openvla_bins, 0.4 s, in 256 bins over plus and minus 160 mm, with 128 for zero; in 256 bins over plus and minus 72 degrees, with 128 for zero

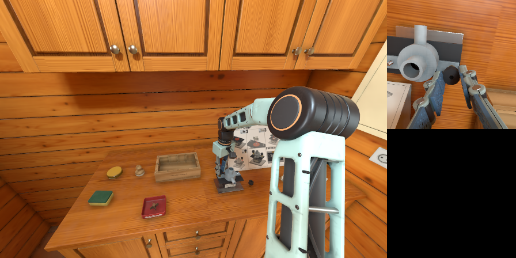R 149 223 710, 0 87 49, -86 25 -45, 25. Base. Camera 661, 0 -88 -48

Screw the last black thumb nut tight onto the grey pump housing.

128 122 125 128 128 128 66 128 128 128
